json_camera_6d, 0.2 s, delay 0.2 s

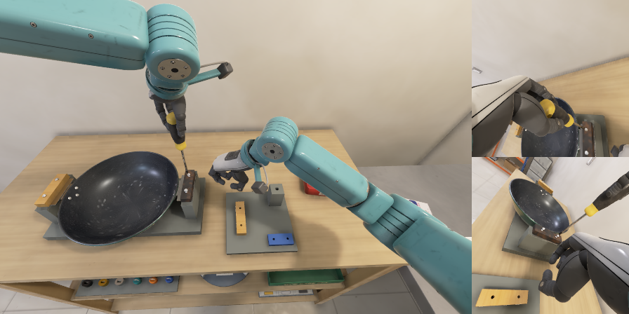R -21 80 528, 0 70 72, -90 -31 31, 6, tips 17 32 106, 18 63 108, 6 43 75. L -141 -70 450, -1 70 71, 66 54 -52, 23, tips 16 -26 125, 24 -64 126, 6 -63 125. Base. Head -3 46. Camera 575, 0 -70 -72
{"right": {"position": [-0.021, 0.080, 0.528], "rotation": [-0.441, 0.643, -0.626, -0.897, -0.315, 0.309], "gripper": 0.006, "thumb": [0.017, 0.032, 0.106], "index": [0.018, 0.063, 0.108], "middle": [0.006, 0.043, 0.075]}, "left": {"position": [-0.141, -0.070, 0.450], "rotation": [0.749, -0.470, 0.467, 0.662, 0.538, -0.522], "gripper": 0.023, "thumb": [0.016, -0.026, 0.125], "index": [0.024, -0.064, 0.126], "middle": [0.006, -0.063, 0.125]}, "base": [0.000, 0.000, 0.000], "head": [-0.051, 0.798]}

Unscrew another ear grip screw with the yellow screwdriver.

{"right": {"position": [-0.021, 0.080, 0.528], "rotation": [-0.441, 0.643, -0.626, -0.897, -0.314, 0.310], "gripper": 0.006, "thumb": [0.017, 0.031, 0.107], "index": [0.018, 0.062, 0.108], "middle": [0.006, 0.043, 0.075]}, "left": {"position": [-0.138, -0.069, 0.449], "rotation": [0.979, 0.150, -0.138, -0.204, 0.699, -0.685], "gripper": 0.008, "thumb": [0.018, -0.047, 0.118], "index": [0.022, -0.051, 0.121], "middle": [0.006, -0.055, 0.122]}, "base": [0.000, 0.000, 0.000], "head": [-0.052, 0.798]}
